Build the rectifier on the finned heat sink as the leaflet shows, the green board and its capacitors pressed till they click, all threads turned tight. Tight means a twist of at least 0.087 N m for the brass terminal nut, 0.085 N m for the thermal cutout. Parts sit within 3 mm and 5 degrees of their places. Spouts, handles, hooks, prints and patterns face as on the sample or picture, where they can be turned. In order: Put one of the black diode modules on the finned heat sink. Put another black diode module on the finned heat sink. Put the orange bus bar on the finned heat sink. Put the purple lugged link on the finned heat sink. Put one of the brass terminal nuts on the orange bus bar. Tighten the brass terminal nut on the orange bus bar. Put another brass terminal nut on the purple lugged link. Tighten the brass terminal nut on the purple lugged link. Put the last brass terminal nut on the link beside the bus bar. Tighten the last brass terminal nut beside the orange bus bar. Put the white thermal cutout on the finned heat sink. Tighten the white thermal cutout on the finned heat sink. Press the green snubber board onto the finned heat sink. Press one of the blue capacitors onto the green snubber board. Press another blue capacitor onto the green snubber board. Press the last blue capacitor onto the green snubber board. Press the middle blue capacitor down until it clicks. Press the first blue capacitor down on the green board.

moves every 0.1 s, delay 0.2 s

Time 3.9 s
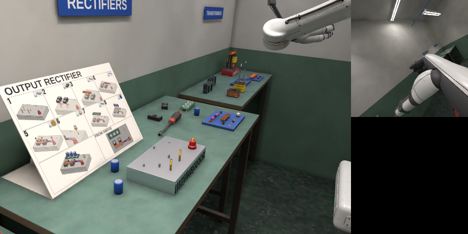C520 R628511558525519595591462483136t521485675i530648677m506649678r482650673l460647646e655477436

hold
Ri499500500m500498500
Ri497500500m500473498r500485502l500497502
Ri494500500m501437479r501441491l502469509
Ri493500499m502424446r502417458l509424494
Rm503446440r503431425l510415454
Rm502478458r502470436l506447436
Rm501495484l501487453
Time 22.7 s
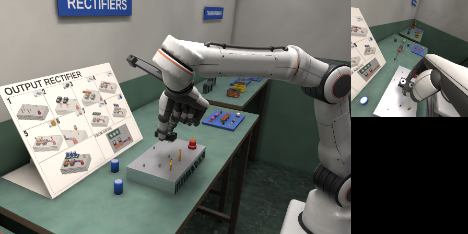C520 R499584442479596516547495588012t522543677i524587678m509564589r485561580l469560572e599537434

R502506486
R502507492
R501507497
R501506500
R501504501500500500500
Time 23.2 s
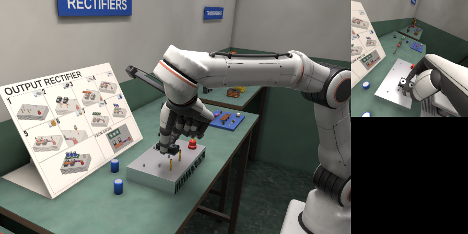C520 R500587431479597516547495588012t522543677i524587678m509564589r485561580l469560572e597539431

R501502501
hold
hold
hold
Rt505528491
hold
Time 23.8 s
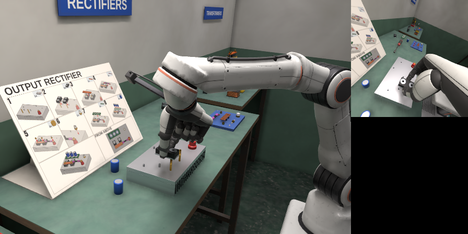C520 R500590431479597516547495588012t522543677i524587678m509564589r485561580l469560572e597539431

hold
R500500499500499500500
R499501498500498500500
R499501498500498500500
R499501499
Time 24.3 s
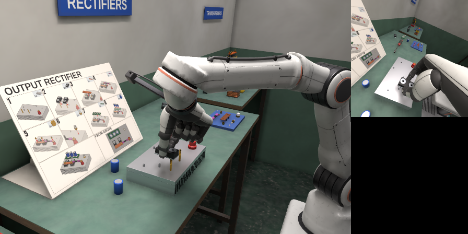C520 R500590430479597516546495589012t524543677i524587678m509564589r485561580l469560572e597539431

R500501500500499501500
R501502500
R501501500
R501501500
R501501501
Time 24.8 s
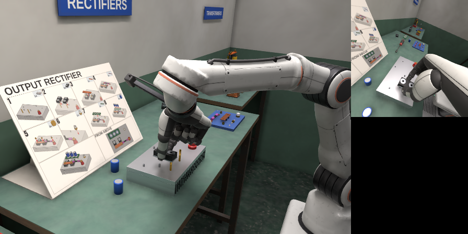C520 R499591430478596515544495590012t524543677i524587678m509564589r485561580l469560572e597539430

R501501501
hold
hold
hold
R501502500
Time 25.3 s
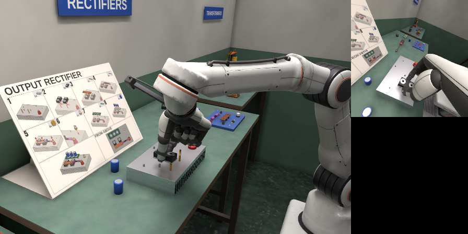C520 R499592430478596515544496590012t524543677i524587678m509564589r485561580l469560572e597539430

R501505501
R501507501
R501506501
R501504501
R501503501
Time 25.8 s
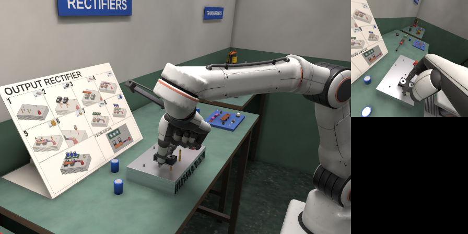C520 R499595430479596515544495590012t524543677i524587678m509564589r485561580l469560572e598539430

R501502500
R500501500
hold
R501499501
hold
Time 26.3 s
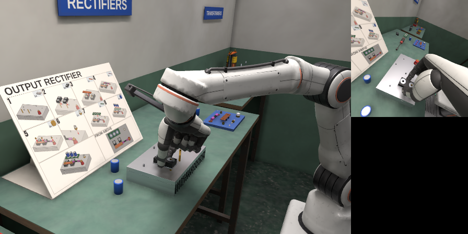C520 R499596430479596515544495590012t523543677i524587678m509564589r485561580l469560572e598539430

hold
R501502501
R501505501
R501506500
R500505500
R500504501
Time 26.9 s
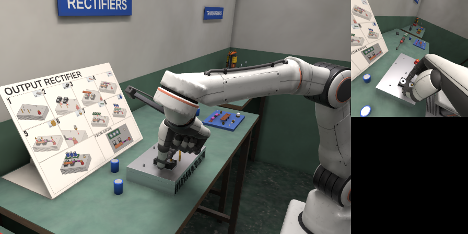C520 R499598430479596515544496590012t524543677i524587678m509564589r485561580l469560572e598539431

R501503501t502522494i502480494
R501501501t501507498i500493498
Rt500499500i500501500
Rt500499500
Rt500498500i500501500
Rt500498500i500502500
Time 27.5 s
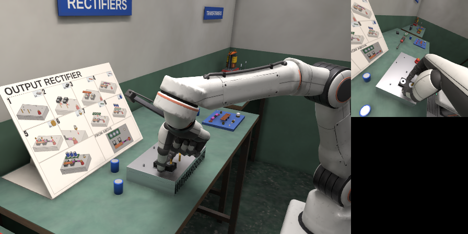C520 R499600430478596515544496590014t523541677i523589678m509564589r485561580l469560572e598539431

Rt500495500i500506500m500499502r500499502l500499502
Rt499494500i499508500m500500503r500498506
Rt499494500i499505500m500497511r500498505l501497507
Rt498496500m500497511r500498509l502496506
Rt498497500i499500500m500499510l501498507
Rm500502505r500499506l501499506
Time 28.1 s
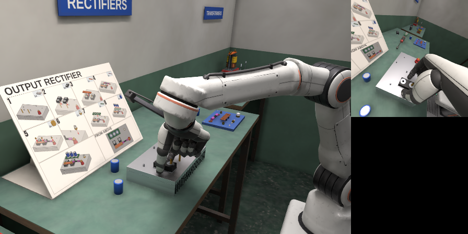C520 R499600430478596515544496590023t522535677i522597679m509561596r485558585l469557577e598539431

Rm500501503l501500503
Rm499501503r500500502l501500502
Rt499499500
R501499500m500500501r500500501
R501495500t499500500
R501491501t499498500i500503499
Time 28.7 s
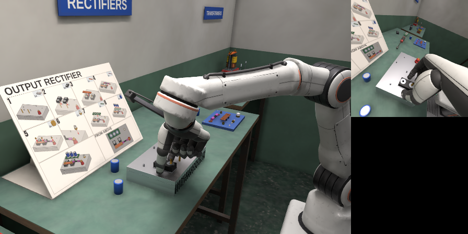C520 R499600430478596515544496590025t521533676i522597679m509562605r486557593l470555584e598539431

R501485503t500499500
R500482507499499499500t501500500
R500484521499495498500
R500487538499491497500
R501490548498488496500
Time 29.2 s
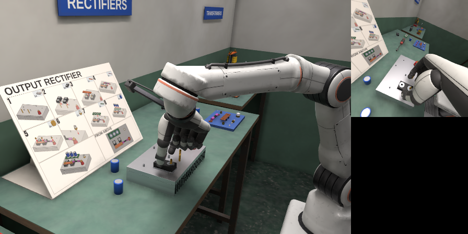C520 R499594432479597514542496590027t521532676i522600678m509562605r486557594l470555584e598538431

R500492554498486495500
R500494555499485494500
R500495557500483494500
R500496556500481494500
R500497555500480493500
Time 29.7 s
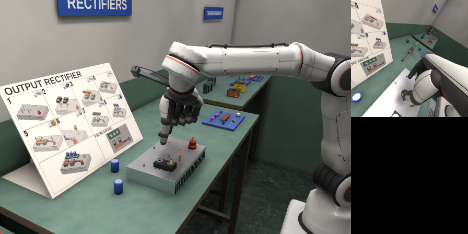C520 R498590458487599507518496598027t521533676i522600678m509562605r486557594l470555584e606534441

R499497556501479492500
R499498555502479493500
R499498556503478493500
R499499556503477492500
R499500555504476492500
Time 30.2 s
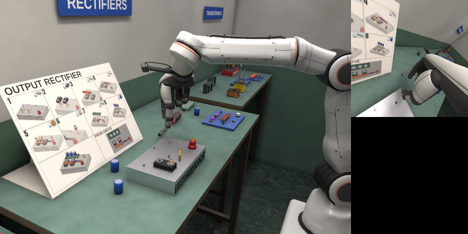C520 R497589488500600503479497598027t521533676i522600678m509562605r486557594l470555584e612532448

R499500554505476493500
R500500553506476494500
R500501553507476494500
R500502554508476495500
R500502553508477495500
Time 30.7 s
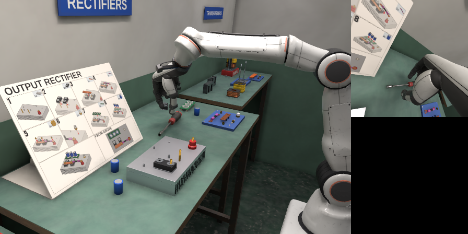C520 R496590517512598513438497578027t521533676i522600678m509562605r486557594l470555584e612532454

R500502552508478496500
R500503552508478497500
R501504553508479497500
R502505552507480498500
R501506551507481499500
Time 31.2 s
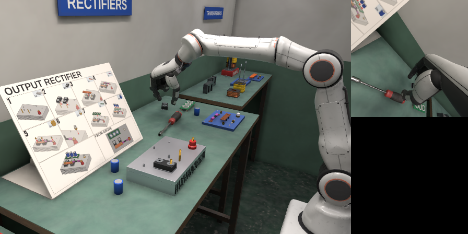C520 R495591547513594532411497545027t521533676i522600678m509562605r486557594l470555584e609534462

R502507551507483499500
R502508550507484500500
R501509547506486501500
R501510541505489501500
R501510531503492500500
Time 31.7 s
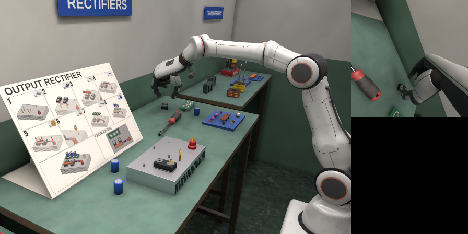C520 R495595575503589545401496513027t522533676i522600678m509562605r486557594l470555584e603539474

R501509521503494500500
R500509514502496501500
R500508508501498501500
R500508504501499501500
R501506500
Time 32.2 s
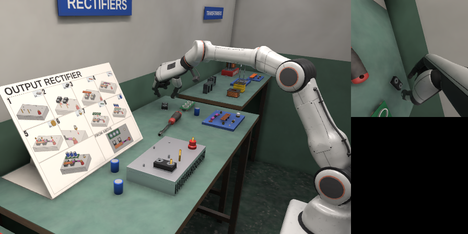C520 R494600589497587549400496501027t522533676i522600678m509562605r486557594l470555584e600545484

R501504499
hold
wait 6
R500499499
R500499498
hold
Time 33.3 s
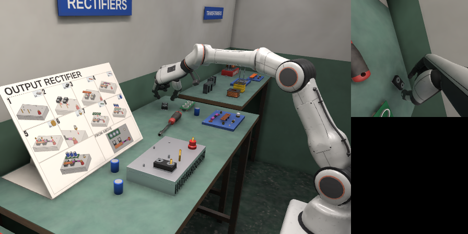C520 R494603589496586550400495501027t522533676i522600678m509562605r486557594l470555584e600545485

hold
hold
R501502499
R500506498
R500510496
R500511496
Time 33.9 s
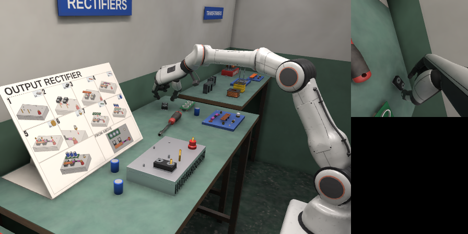C520 R494604589496586550400495501027t522533676i522600678m509562605r486557594l470555584e600545485

R500511497
R500511498
R500509499
R501507500t500503500i500499500
R501504499t500505500i500497500
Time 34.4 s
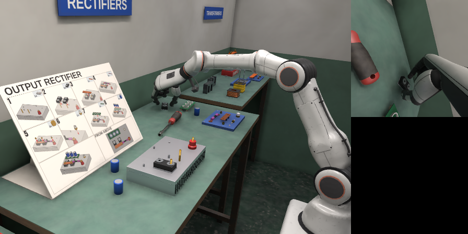C520 R494610588496586550400495501027t522533676i522600678m509562605r486557594l470555584e600545484

R501503499
Rt500504500i499497500
Rt501504500i499497500
Rt501504500i499497500
Rt501505500i500496500
Ri500496500
